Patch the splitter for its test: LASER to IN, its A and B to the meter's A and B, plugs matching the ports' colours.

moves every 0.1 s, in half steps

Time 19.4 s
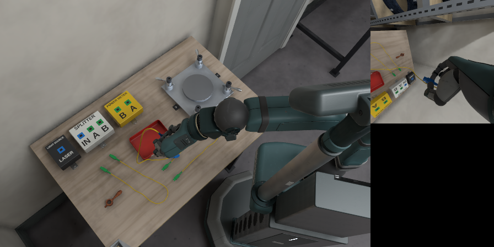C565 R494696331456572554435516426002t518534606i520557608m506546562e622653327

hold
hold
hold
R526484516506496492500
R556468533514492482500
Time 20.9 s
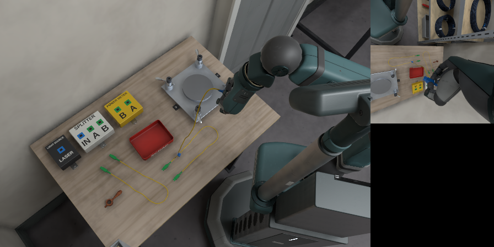C565 R536674355478572565470559425002t518534606i519556608m506546563e633653327

R560474541502494478500
R552478537500496480500
R534486524
hold
R502498504500500498500t502515491i503486490
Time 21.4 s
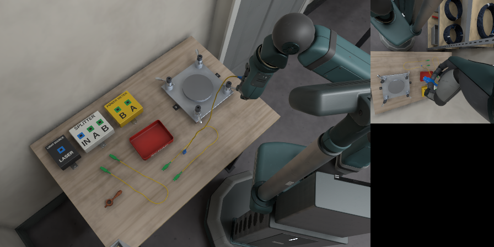C565 R547670362486574566480563425002t518534606i519556608m506546563e633653326

Rt501511494i502489493m500500499
Rt501507496i501493495
R502500502
hold
hold
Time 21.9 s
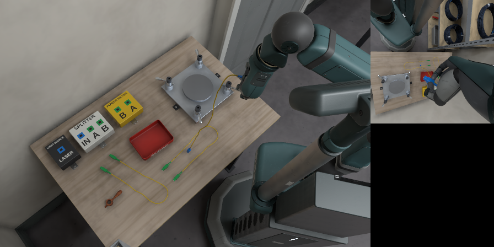C565 R547670362486574565480563425002t519534606i519557608m506546562e632653327

hold
hold
hold
hold
hold
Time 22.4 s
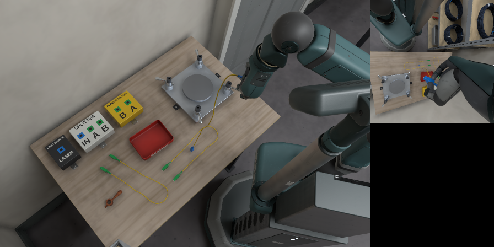C565 R547670362486574565480563425002t519534606i519557608m506546562e632653327

hold
hold
hold
hold
hold
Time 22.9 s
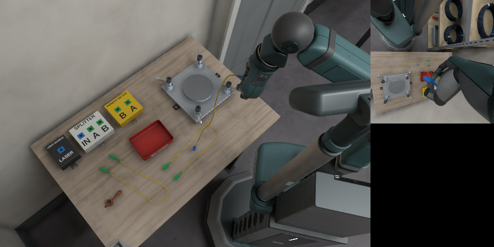C565 R547670362486574565480563425002t519534606i519557608m506546562e632653327

hold
hold
hold
hold
hold
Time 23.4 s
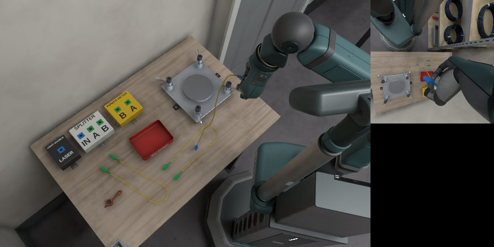C565 R547670362486574565480563425002t519534606i519557608m507546562e632653327

hold
hold
hold
hold
hold
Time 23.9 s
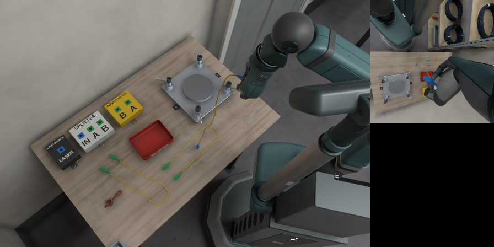C565 R547670362486574565480563425002t519534606i519557608m506546562e632653327

hold
hold
hold
hold
hold
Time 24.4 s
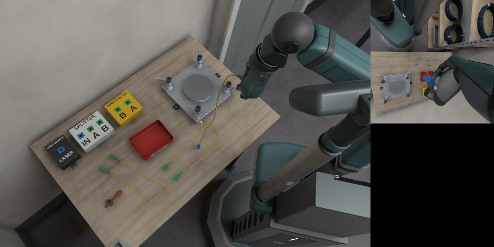C565 R547670362486574565480563425002t519534606i519557608m507546562e632653327

hold
hold
hold
Rt499507496m500500501
hold
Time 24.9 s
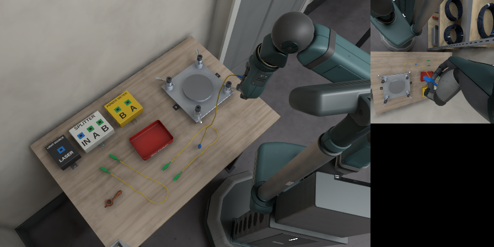C565 R547670362486574565480563425002t519534606i519557608m506546562e632653327

hold
hold
hold
hold
hold
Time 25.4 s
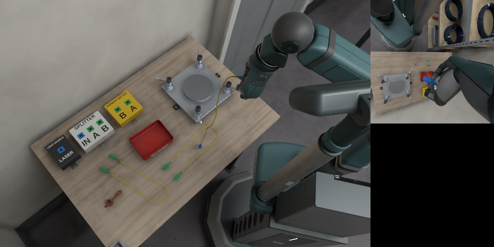C565 R547670362486574565480563425002t518534606i518557608m506546563e632653327

hold
hold
hold
hold
R484520480502496508500
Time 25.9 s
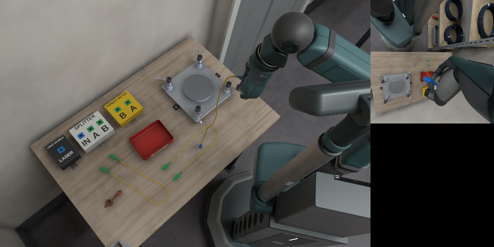C565 R547670362486574565480563425002t518534606i518557608m506546563e632653327

R466540460502492514500
R455552446502490518500i502491495
R449558439500490520500t501509495i502489494
R447562437498492522500t501511494i502488493
R445562437498492522500t501513493i503486492
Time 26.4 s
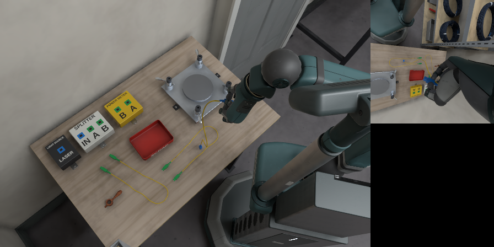C565 R535683350470570564476560424002t518534606i520557608m506546563e638653326

R443566439496494522500t501514492i502485491
R439572443494498524500t502516491i498485490
R437574449494500524500i502484489
R434576455492500524500
R430578463492504524500
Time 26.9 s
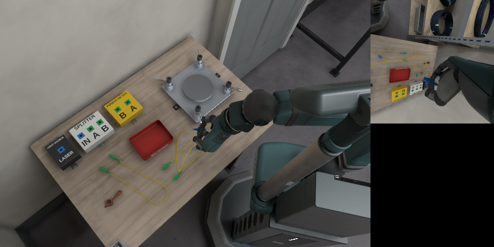C565 R518702337455565561466550421001t517535606i519557608m506546563e637653327

R426576471492506524500
R416570481492506524500
R408566491492508524500
R402562503492508524500
R398556513494510524500
